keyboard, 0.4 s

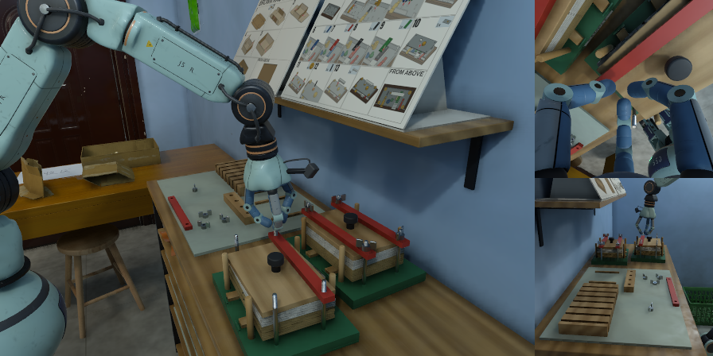R 2 356 693, 12 99 4, -74 12 -66, 15, tips 0 -19 142, 12 7 140, -12 7 141. Base. Camera 513, -1 35 94, 100 4 0

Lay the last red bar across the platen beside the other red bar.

> a56 w79 k2 q29 j1 z31
